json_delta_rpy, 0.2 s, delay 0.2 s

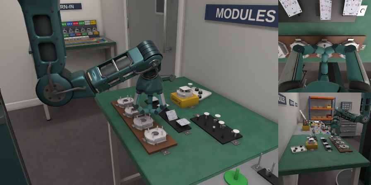R 348 -29 53, 0 0 -100, -65 -76 0, 3, tips 0 -9 136, 8 5 137, -9 5 136. Base. Camera -45 -535 429, 52 75 -42, 82 -58 -2

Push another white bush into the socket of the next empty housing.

{"arm": {"position": {"x": 0.0, "y": 0.0, "z": -2.1}, "grip": 0.00}}
